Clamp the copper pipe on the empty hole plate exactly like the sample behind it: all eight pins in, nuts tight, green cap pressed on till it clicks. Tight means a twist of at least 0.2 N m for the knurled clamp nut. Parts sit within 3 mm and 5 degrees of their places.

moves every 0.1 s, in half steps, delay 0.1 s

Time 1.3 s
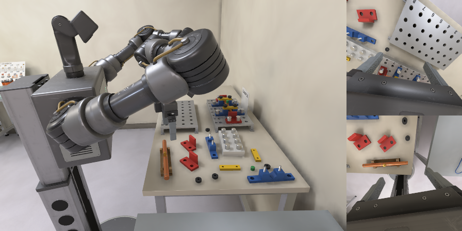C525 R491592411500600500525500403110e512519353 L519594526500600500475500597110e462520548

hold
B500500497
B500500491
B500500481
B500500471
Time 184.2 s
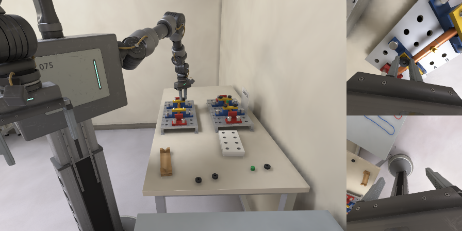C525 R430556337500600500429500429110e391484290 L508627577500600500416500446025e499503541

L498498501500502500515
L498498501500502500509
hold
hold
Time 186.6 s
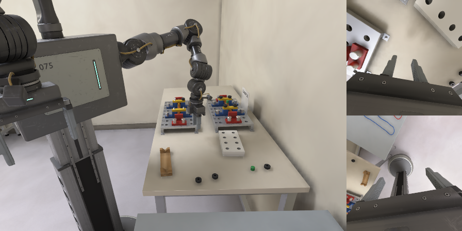C525 R430556337500600500429500429110e391484290 L523630481499600500539500408040e521520527

L524528362500432500500e552656408
L523528360500438500500e556622381
L521528361502446499500e559580365
L520528360502452499500e555550355
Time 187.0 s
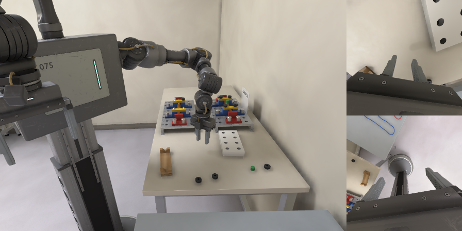C525 R430556337500600500429500429110e391484290 L528636453500600499577500437040e532550511

L521526361502456499500e550522354
L520524371502464499500e541502363
L519522384500470500500e532488374
L514516412500478500500e520486403
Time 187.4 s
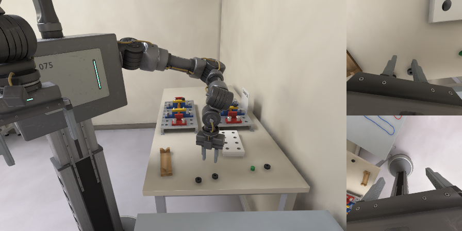C525 R430557337500600500429500429110e391484290 L532641428500600500592500461040e542557481

L510512438499486498500e511486430
L503506469e505492468
Le502496492
hold
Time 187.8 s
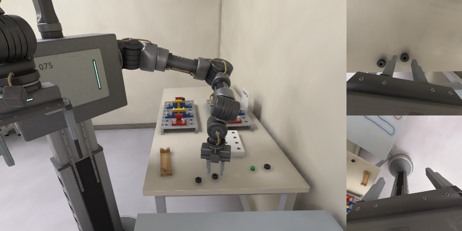C525 R430557337500600500429500429110e391484290 L535644411500600501597500474040e545554466

hold
hold
L501510502
L502522503500498500500e499502498
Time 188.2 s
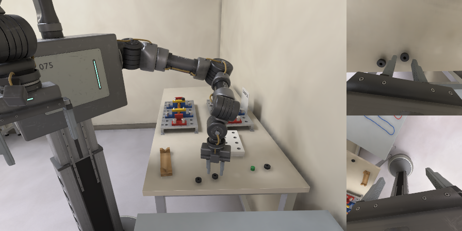C525 R430556337500600500429500429110e391484290 L535644411500600500597500474040e545554466

L502528503e499502496
L503526501e500502493
L500516500e499504496
L500506500e500500500
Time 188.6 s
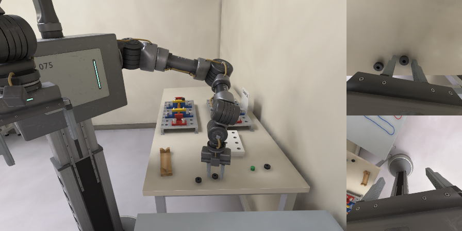C525 R430557337500600500429500429110e391484290 L535649411500600500597500475040e545555465

hold
L498500501500500500460
hold
hold
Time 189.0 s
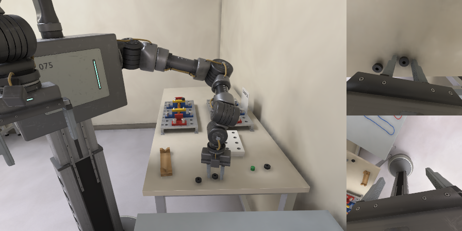C525 R430557337500600500429500429110e391484290 L535650411500600500597500475040e545555465

hold
hold
hold
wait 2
L495494518500496500500
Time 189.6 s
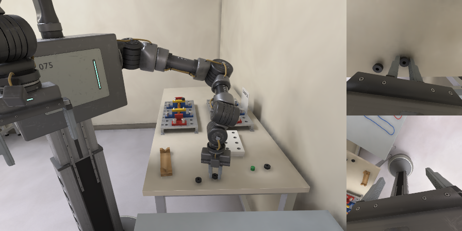C525 R430557337500600500429500429110e391484290 L535650411500600500597500475024e545555465

L490488540500490500500
L482480574500480500500
L475472600500472500500
L469466619500464500500
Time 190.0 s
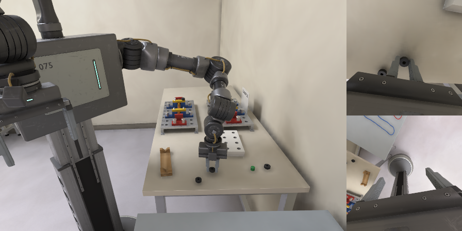C525 R430557337500600500429500429110e391484290 L532647421501600500599499484024e545553472

L467464627499458503500
L466464633499450503500
L466464633501444502500
L466464630500438500500
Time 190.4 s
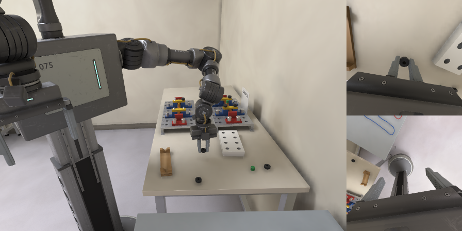C525 R430557337500600500429500429110e391484290 L526640448500600500599500516024e540546498

L466464630500432500500
L466464633501424502500
L466464633501420502500
L466464630500416500500e384416608
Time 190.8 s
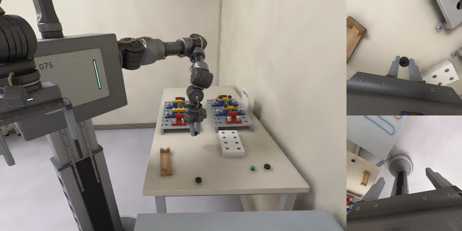C525 R430557337500600500429500429110e391484290 L519633475500600500578500562024e525533524

L466462633500412500500
L465464629500410500500
L466464633500410500500
L467466632500412500500e363432547
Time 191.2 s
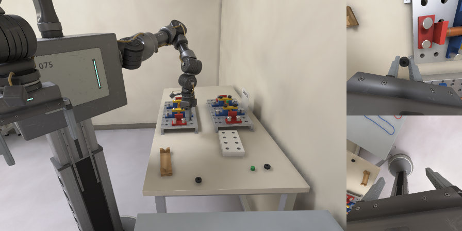C525 R430557337500600500429500429110e392484290 L513626498500600500534500594024e501516543

L466468633500418500500e371444533
L466470633500422500500e382452521
L466472633500428500500e395460512
L467476632500434500500e410472505
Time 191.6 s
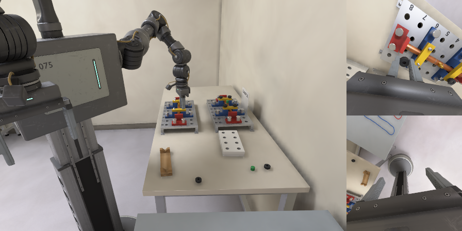C525 R430556337500600500429500429110e391484290 L505619529500600500469500595024e474503551

L467478635502440499500e425482502
L467484635503448501500e443492501
L465492636503454501500
L468508626500460500500
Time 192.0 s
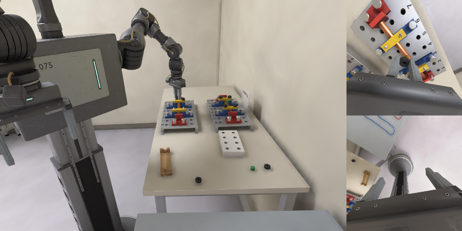C525 R430556337500600500429500429110e391484290 L498615557500600500433500574024e458499551

L474522609500466500500
L482534574503476501500
L490538540503486501500
L496526512
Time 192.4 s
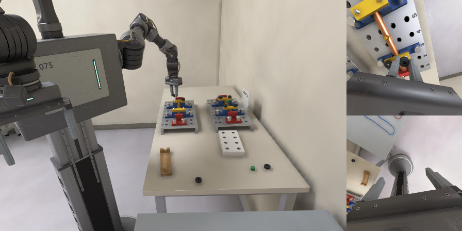C525 R430556337500600500429500429110e391484290 L494620576500600500419500558024e454505553

L498508501500498500500
hold
hold
L500500500
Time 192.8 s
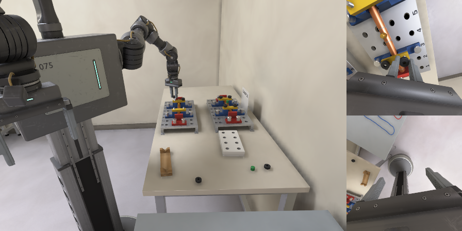C525 R430557337500600500429500429110e391484290 L493622577500600500418500557024e455508554

L501504502
L500508500
L500510500
L500510500
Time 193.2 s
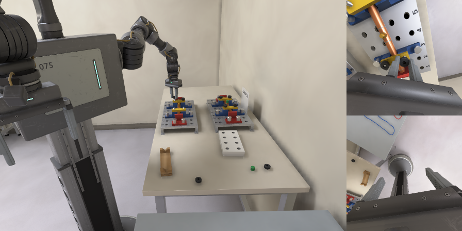C525 R430556337500600500429500429110e391484290 L493623577500600500418500557024e455509554

L500512500
L500512500
L500510500
hold
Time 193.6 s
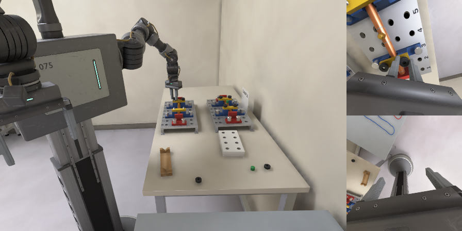C525 R430556337500600500429500429110e391484290 L493625577500600500418500557024e455511554

hold
L500500500500498500500
L500502500
hold
hold
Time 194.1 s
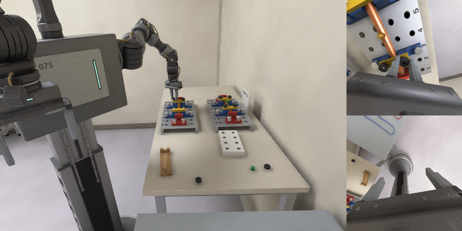C525 R430557337500600500429500429110e391484290 L493626577500600500417500556024e455511555

L500504500
hold
L500506500
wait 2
L500506500500540500500
L500506500500580500500
L500506500500610500500
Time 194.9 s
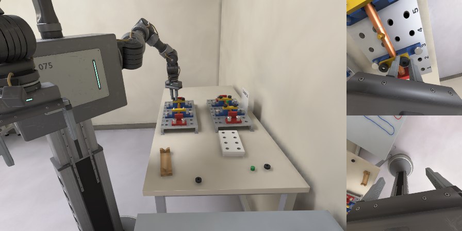C525 R430557337500600500429500429110e391484290 L493626577500600500418500558024e456511554

L500504500500620500500
L500504500500628500500
L500504500501630502500
L500504500501630502500
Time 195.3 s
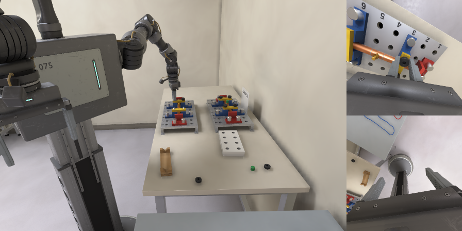C525 R430557337500600500429500429110e391484290 L493626577501600500492500600024e462506553

L500504500501626502500
L500504500501628502500
L500504500501630502500
L499502498500630500500
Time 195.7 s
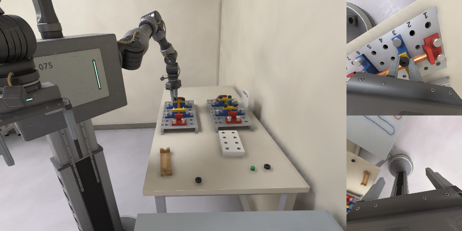C525 R430557337500600500429500429110e391484290 L493626577500600500573500569024e471502551

L501502497500628500500
L499502498500628500500
L499502498500630500500
L499502498500628500500
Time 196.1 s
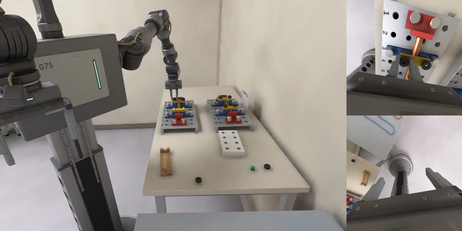C525 R430556337500600500429500429110e391484290 L493626577500600500599500485024e481500548

L499502498500628500500
L499500498500628500500
L499500498500628500500e531506489
L499500498500630500500e512504497
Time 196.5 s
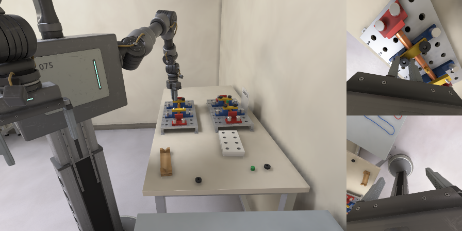C525 R430556337500600500429500429110e391484290 L493626577500600500551500414024e490501544

L499500498500626500500e502500499
L499500498500626500500e500500500
L499500498500624500500e500500500
L500500500500610500500e500500500
